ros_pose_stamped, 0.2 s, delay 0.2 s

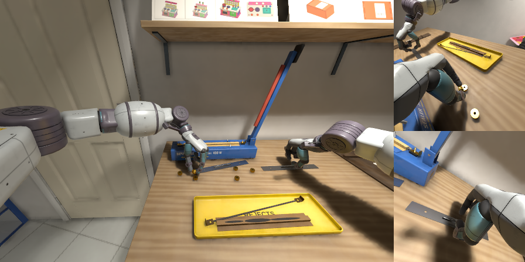R 866 -302 33, 7 1 -100, 98 17 7, 6, tips 25 39 133, 26 77 135, 9 54 92. L 701 141 41, -34 1 -94, 15 99 -4, 6, tips 21 -40 154, 23 -77 155, 9 -55 81. Base. Head 14 26. Camera 265 22 448, 87 22 -44, 24 -97 0
right_pose: {position: {x: 0.8660, y: -0.3020, z: 0.0333}, orientation: {x: 0.644, y: 0.764, z: 0.026, w: 0.023}}
right_gripper: {position: 0.0059}
right_thumb: {thumb_x: 0.0245, thumb_y: 0.0392, thumb_z: 0.1334}
right_index: {index_x: 0.0263, index_y: 0.0770, index_z: 0.1354}
right_middle: {middle_x: 0.0087, middle_y: 0.0540, middle_z: 0.0923}
left_pose: {position: {x: 0.7008, y: 0.1406, z: 0.0407}, orientation: {x: -0.080, y: -0.982, z: 0.008, w: 0.172}}
left_gripper: {position: 0.0058}
left_thumb: {thumb_x: 0.0215, thumb_y: -0.0397, thumb_z: 0.1536}
left_index: {index_x: 0.0235, index_y: -0.0767, index_z: 0.1550}
left_middle: {middle_x: 0.0086, middle_y: -0.0550, middle_z: 0.0807}
base: {forward: 0.0000, left: 0.0000, turn_left: 0.000}
head: {pan: 0.243, tilt: 0.453}

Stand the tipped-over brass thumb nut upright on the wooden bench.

right_pose: {position: {x: 0.8658, y: -0.3020, z: 0.0335}, orientation: {x: 0.644, y: 0.764, z: 0.026, w: 0.023}}
right_gripper: {position: 0.0062}
right_thumb: {thumb_x: 0.0246, thumb_y: 0.0398, thumb_z: 0.1334}
right_index: {index_x: 0.0260, index_y: 0.0769, index_z: 0.1354}
right_middle: {middle_x: 0.0087, middle_y: 0.0542, middle_z: 0.0920}
left_pose: {position: {x: 0.6858, y: 0.1462, z: 0.0419}, orientation: {x: -0.081, y: -0.995, z: 0.016, w: 0.060}}
left_gripper: {position: 0.0000}
left_thumb: {thumb_x: 0.0235, thumb_y: -0.0477, thumb_z: 0.1516}
left_index: {index_x: 0.0245, index_y: -0.0697, index_z: 0.1530}
left_middle: {middle_x: 0.0086, middle_y: -0.0551, middle_z: 0.0809}
base: {forward: 0.0001, left: -0.0001, turn_left: 0.000}
